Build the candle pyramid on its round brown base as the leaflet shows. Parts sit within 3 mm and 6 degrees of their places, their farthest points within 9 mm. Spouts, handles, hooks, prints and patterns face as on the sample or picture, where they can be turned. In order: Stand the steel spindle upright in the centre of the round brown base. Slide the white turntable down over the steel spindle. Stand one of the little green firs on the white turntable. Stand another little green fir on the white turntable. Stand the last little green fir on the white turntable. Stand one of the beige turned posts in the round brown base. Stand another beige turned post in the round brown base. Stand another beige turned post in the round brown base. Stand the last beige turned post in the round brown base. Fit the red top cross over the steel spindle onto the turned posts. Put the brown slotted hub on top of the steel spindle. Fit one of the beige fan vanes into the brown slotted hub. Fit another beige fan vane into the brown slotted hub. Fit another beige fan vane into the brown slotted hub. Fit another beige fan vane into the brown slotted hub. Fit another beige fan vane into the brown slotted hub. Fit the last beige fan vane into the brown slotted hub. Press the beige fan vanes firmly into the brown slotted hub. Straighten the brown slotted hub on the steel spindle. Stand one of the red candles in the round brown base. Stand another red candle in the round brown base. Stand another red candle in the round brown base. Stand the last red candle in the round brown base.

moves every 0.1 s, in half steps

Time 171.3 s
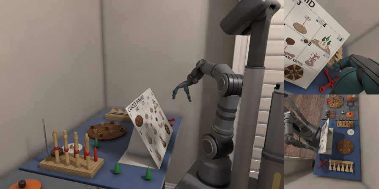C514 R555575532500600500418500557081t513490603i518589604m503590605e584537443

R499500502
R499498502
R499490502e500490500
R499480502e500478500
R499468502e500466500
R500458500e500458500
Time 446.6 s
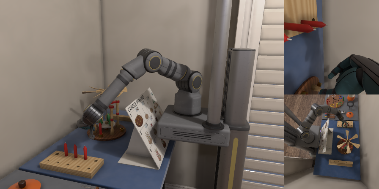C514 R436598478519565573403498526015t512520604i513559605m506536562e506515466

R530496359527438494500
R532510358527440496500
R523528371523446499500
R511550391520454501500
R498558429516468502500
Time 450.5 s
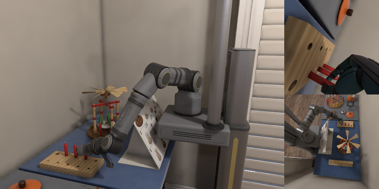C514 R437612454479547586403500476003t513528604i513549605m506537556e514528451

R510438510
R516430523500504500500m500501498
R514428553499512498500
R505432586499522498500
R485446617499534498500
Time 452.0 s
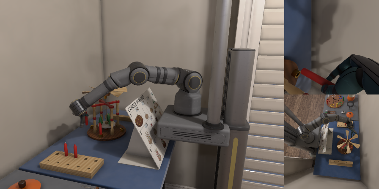C514 R420597526540548578410502544003t513528604i513549605m506538553e493532482

R509538617501500502500
R520532583
R524524549
R516512520
hold
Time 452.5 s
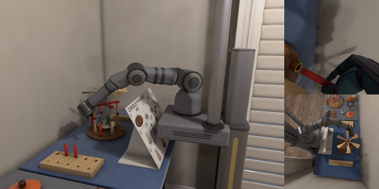C514 R423604543540548578411501545003t513528604i513549605m506538553e492533488

R501500502
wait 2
R498504501498500501500
R497508499
R496512501496500501500
R497512499
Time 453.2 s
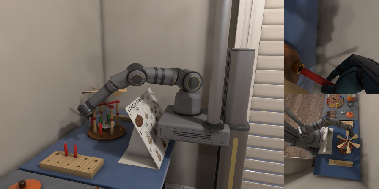C514 R422605543539549578410501544003t513528604i513549605m506538553e492534488

R498512501
R500510500
R501506502
hold
R501502502
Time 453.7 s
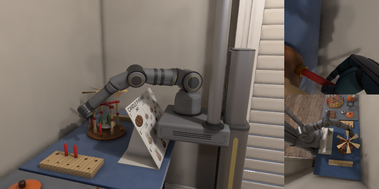C514 R422607543539550577410501544003t513528604i513549605m506538553e492535489

hold
hold
R501506502501500502500t502511497i502488496
R501512502t503518493i503481492
R500520500501500502500t504522491i504478490
R500522500
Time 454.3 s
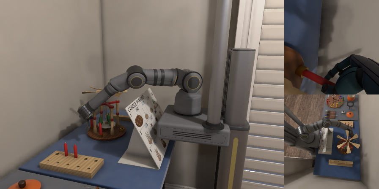C514 R422608543539550578410500544002t513529604i519549606m506538553e491537488

R503524501i499477489
R504524502t506521491i502478489
Ri503478490
hold
hold
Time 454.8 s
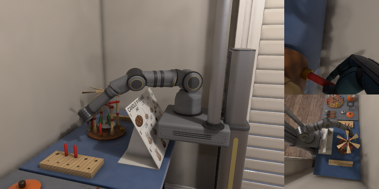C514 R422611543538549578410500544002t510529604i513549605m506538553e491540489

hold
R501508502t508520492i504479491
R502504499t504510497i502490496
R502500499500500500500t500499500i501500500
R502500499i500501500
Rt500498500i500501500
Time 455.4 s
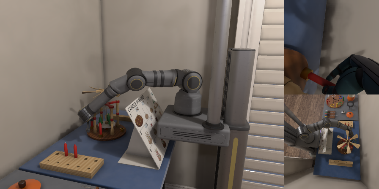C514 R422611543538549578410499544005t510527604i513551606m506538553e491539488

Rt500498500i499501500
Rt500497500i499503500
Rt501493500i499508499m500500503
Rt502494500m500500504
Ri500505500m500498505
R499498498i500501500m500499505
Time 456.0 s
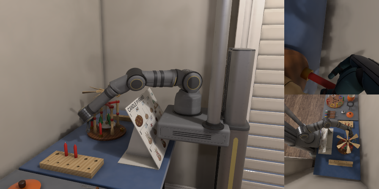C514 R422611543538549578410500544015t511520604i512559605m506537557e491539488

R493490486m499500505
R484480470t501500501
R477468448500496500500m500500502
R475464430500492500500m500500502
R473462403500486500500m500500501
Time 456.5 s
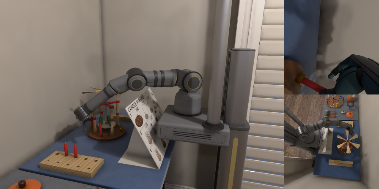C514 R418607534537549579409500542015t512520605i513559605m505536562e492539486

R474466380500480500500
R481472365500474500500e517478450
R491480361500470500500
R501482359499468498500
R507484357501466497500
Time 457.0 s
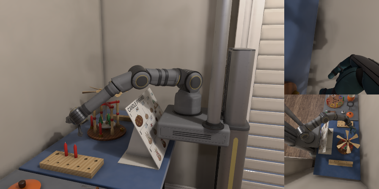C514 R414601504520549585403500523015t512520605i513559605m505536562e496534474

R513482358502466499500
R517482361502466499500
R522486362501466502500
R527492361501466502500
R536506364503468501500
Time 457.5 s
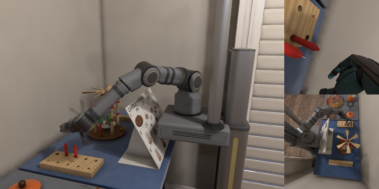C514 R417597472497548588400500496015t512520605i513559605m505536562e504529461

R541520371502470499500
R544540393500476500500
R541554421500482500500
R529552461500488500500
R514540493
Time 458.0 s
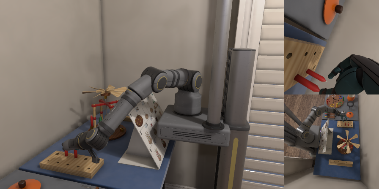C514 R426606449481547586402500478015t512520605i513559605m505536562e511534452

R504522507
hold
hold
R499498503
hold
R499500506500498500500
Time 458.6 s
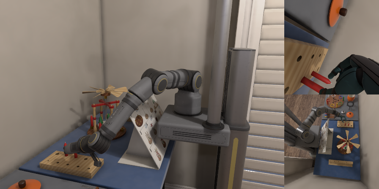C514 R426609450480547586403500477015t512520605i513559605m505536562e511535452

R497508521
R494518538
R491522544
R493520539
R495510525
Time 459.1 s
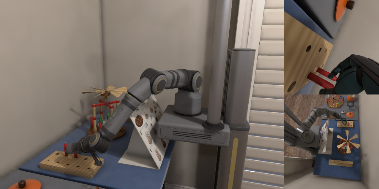C514 R425613457479547586403500477015t512520605i513559605m505536562e510535453

hold
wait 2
Rt500504500i500498500
Rt500506500i500496500
Ri500496500
Rt500506500i500496500
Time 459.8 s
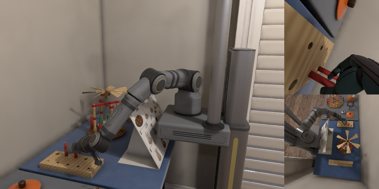C514 R425613458479547586403500477009t513525605i513556605m505536562e510535453

Rt500505500i500496500
Rt500505500i500496500
Rt500505500i500495500
Rt500503499i500498499
Rt501506497i501494498m500500499
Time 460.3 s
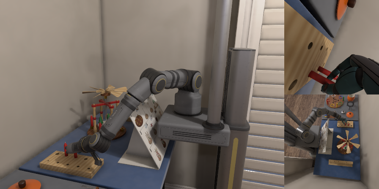C514 R425613458479547586403500477003t512529605i513553606m505537562e510535453

Rt501510496i501491497m500500497
hold
Rm500500497
Rm500500497
hold
hold
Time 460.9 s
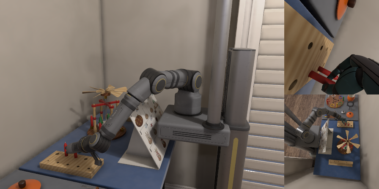C514 R425613458479547586403500477002t513530604i513552605m505537558e510535453

R501480502m500500497
R502458503
R507440510
R517434522497502499500m500500498
R537424545493506497500e523400523
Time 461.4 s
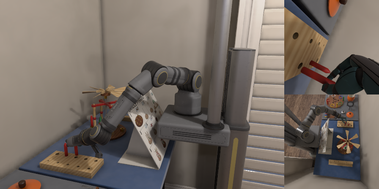C514 R426604459479547586403500477002t513530604i513552605m505537555e512526454

R558414567486512493500
R575406582476520490500
R583404586467526486500
R587404586460532484500
R588404588458534480500
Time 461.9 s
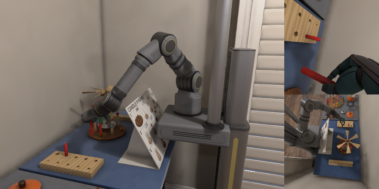C514 R442584476496565576401504491002t513530604i513552605m505537554e522496468

R590404586458532480500
R590406584459530482500
R585416575467524486500
R576430567476520490500
R556450551486522493500
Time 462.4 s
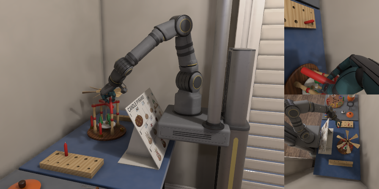C514 R463565492517583553402516508002t513530604i513552605m505537553e542479492

R537464537492532496500
R527474530495548496500
R526476531496560498500
R527478533499568498500
R524480532500570500500
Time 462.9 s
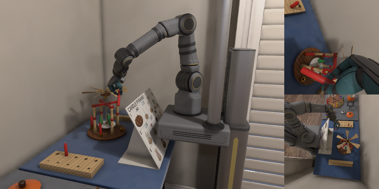C514 R471559500536585539411519542002t513530604i513552605m505537553e545478495

R523482530502570499500
R523484530502570499500
R523486530503572498500
R523488530503572498500
R520490530502570496500
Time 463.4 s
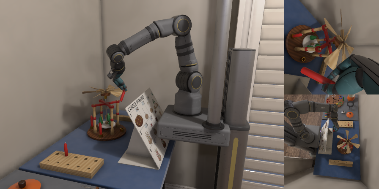C514 R477555505552584514448518584002t513530604i513552605m505537553e539480493

R521492531502570496500
R521494531504570495500
R521496531504570495500
R520500533503570493500
R520504533503570493500
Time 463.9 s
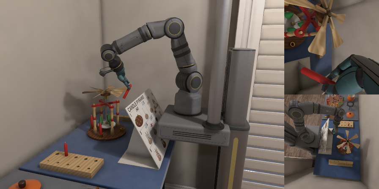C514 R482554511555582485501517599002t513530604i513552605m505537553e532482492

R517508532502570492500t501508498i502491497m500501499
R517510532502570492500
R514514532500570493500e460520505
R514518532499570491500
R510520529497570492500
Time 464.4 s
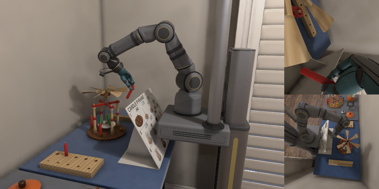C514 R486557517544579458554514583003t513530605i514551605m505538553e523486493

R509524528497568492500
R508526526494568492500
R507526524494570492500
R504528524493570493500
R503530522493570493500
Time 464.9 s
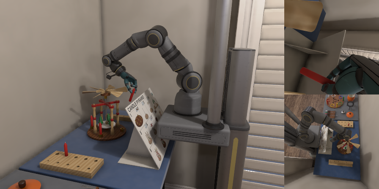C514 R486563522519575437590512541003t513530605i514551605m505538553e515492499

R502530521491570494500
R501532519489570495500
R501534519488568496500
R500536517488568496500
R498538516487568499500
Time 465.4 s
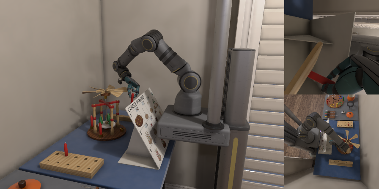C514 R485570526485569429599508487003t513530605i514551605m505538553e510496507

R496540515486570500500
R494542516485570503500
R491546516485566503500t502509497
R490546514486558505500
R487548513486546505500
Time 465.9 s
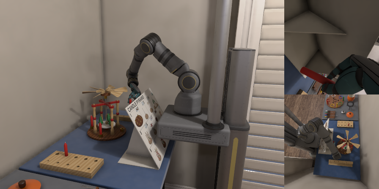C514 R483580529448561440578505438002t513530604i514551605m505538553e509500516

R478562517486522507500e480546550
R469578521484502508500e478570571
R455592526483490511500e476592579
R449594525487490509500e478602568
R453576520492492506500e487586552
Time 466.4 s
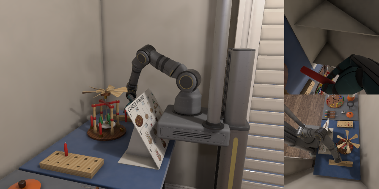C514 R474597534442550436575501433002t514530604i514551605m505538553e504516530

R465550512e497556536
R480522506e503524519
R492508503
hold
hold
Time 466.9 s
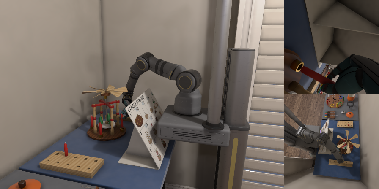C514 R470604535442548434576501435002t514530604i514551605m505538553e504524535

R500502500497502499500
R500506500494500499500
R499510498494500499500
R500512500
R500512500
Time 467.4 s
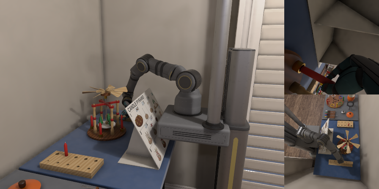C514 R470606535443547433576499434002t514530604i514551605m505538553e504526535

R500510500
R500506500
hold
hold
R500506500t502511496i501489496
R500512500498500501500t502518493i502483493m500500501
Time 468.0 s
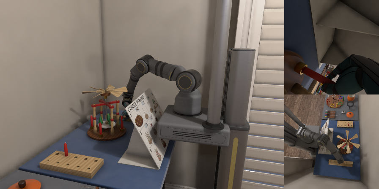C514 R470607535442547433576499434002t513530604i514551605m505538553e504527536

R500518500t503521491i503480491
R500522500t504521491i504480491
R500522500
R498520501i502479491m500500499
R498514501i504480491
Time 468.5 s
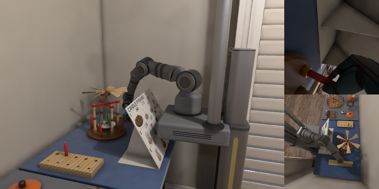C514 R470611535442546432576498435001t512531604i513551605m505538553e504530537

hold
hold
R498504501t505516494i503484494
R497500499t502505498i501495498
Rt500499500i500501500
R499500498t500498500i500501500
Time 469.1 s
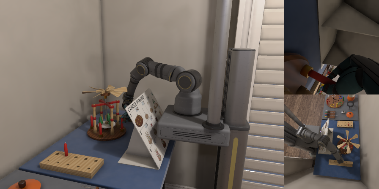C514 R470611535442546432576498434003t511530604i513553605m505538552e504531537

R500500500t500498500i500501500
Rt500498500i500502500
Rt501493500i500506500m500500502
Rt501492500i500506500
Ri500504500m500498506
Rt501496500i500501500m500498506
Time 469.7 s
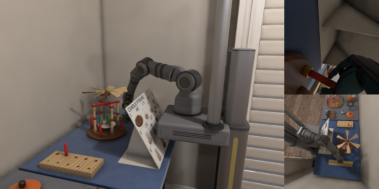C514 R470611535442546432576499434014t512522604i513559605m505537555e504530537

Rm500499506
Rm500501504
R499500498m500500502
Rm500500502
Rm500500501
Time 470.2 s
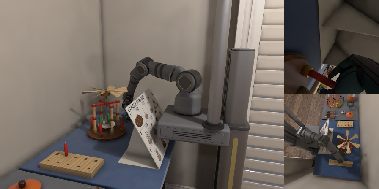C514 R470611535442546432576499434015t512520604i513559605m505536561e504530537

hold
hold
R512490514
R525478529500498500500
R541462547505490497500e521476520
R553448556510478493500e523468516
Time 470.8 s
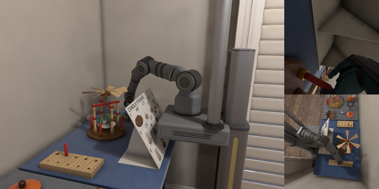C514 R473608539444547432577499436015t512520604i513559605m505536562e505528538

R562424559519464489500
R566402554527454486500
R560384535535448488500
R551374514539446490500
R537374490543444495500
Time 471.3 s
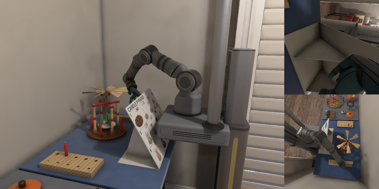C514 R488586549472566430594503465015t512520604i513559605m505536562e509511532

R524378474543444500500
R510388462542444505500
R500394454539444512500
R494402448537442516500
R487408446537442519500
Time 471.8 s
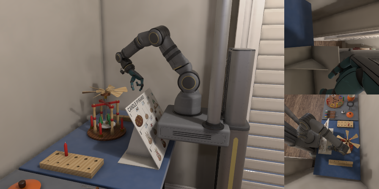C514 R491562542494586449599513510015t512520604i513559605m505536562e521488510

R482416445533444521500
R476422444530444523500
R474428443527442525500
R470434441525442526500
R464440440522442529500
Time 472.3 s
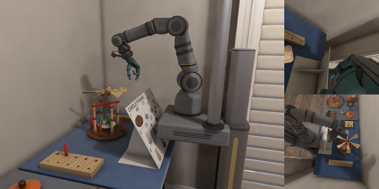C514 R486544529495595469579522557015t512520604i513559605m505536562e542479501

R460448440519442531500
R454454439516442530500
R451462439514440532500
R446470438512440533500
R441480438510440532500
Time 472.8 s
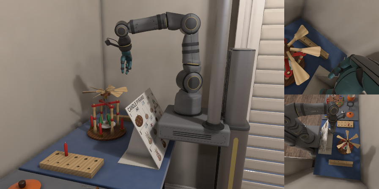C514 R475534516483596477538527588015t512520604i513559605m505536562e554477501

R437490439509440530500
R434502441507440532500
R430514443505438533500
R430526446502438532500
R428540447500438532500
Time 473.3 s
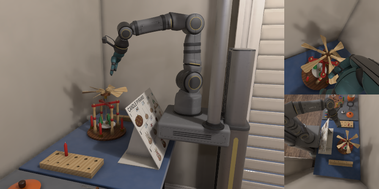C514 R460535501472592472486525596015t512520604i513559605m505536562e556477501

R428552450500438532500
R427566453498438533500
R428576457495440532500
R433582461493446529500
R439582464494450526500
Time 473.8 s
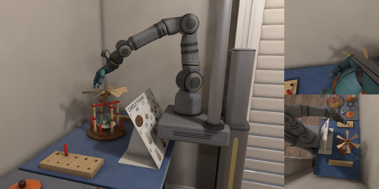C514 R443549489469584455438517576015t512520604i513559605m505536562e549478499

R447578471496458522500
R453570481496468519500
R461566488497476514500
R464562490496480512500
R463564484496482512500
